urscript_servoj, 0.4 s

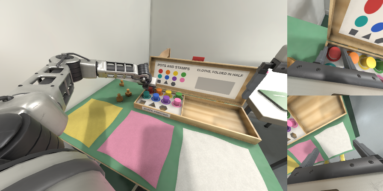R joints 124 27 -102 85 -61 97 -123, 452 -112 249, 0 0 -100, 0 -100 0, 110. L joints 95 59 -105 97 -127 59 69, 590 347 67, 63 18 -75, 28 -96 1, 47. Torso joints 233. Base. Head 36 36. Camera 111 51 401, 65 48 -59, 59 -81 0
servoj([2.1564, 0.4718, -1.7769, 1.4844, -1.0617, 1.6882, -2.1529]) # right
rq_move(0) # right
servoj([1.6641, 1.0210, -1.8313, 1.6844, -2.2097, 1.0220, 1.1972]) # left
rq_move(146) # left
set_torso([0.233])
set_base([0.000, 0.000, 0.0000])
set_head([0.6285, 0.6292])

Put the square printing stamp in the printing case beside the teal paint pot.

servoj([1.7482, 1.1153, -1.7849, 1.7213, -2.0614, 1.0844, 1.0033]) # left
set_base([0.000, 0.000, -0.0002])
set_head([0.6269, 0.6309])
